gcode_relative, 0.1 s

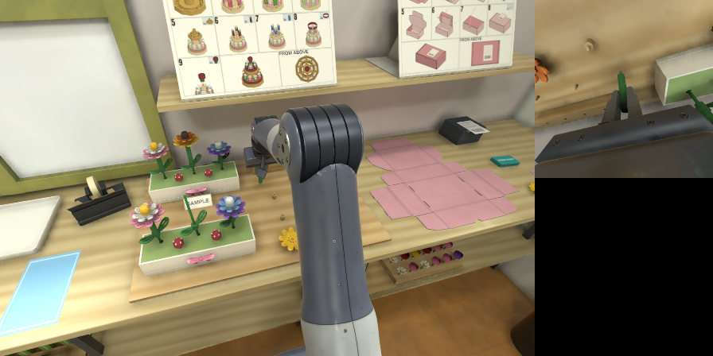R 672 -7 87, 39 0 -92, -1 100 0, 13. Base. Head -14 41. Camera 23 133 634, 73 -18 -66, -24 -97 0

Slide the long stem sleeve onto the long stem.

G91 G1 X-14.1 Y4.6 Z8.8 A0.0 B0.0 C0.0 S0.0
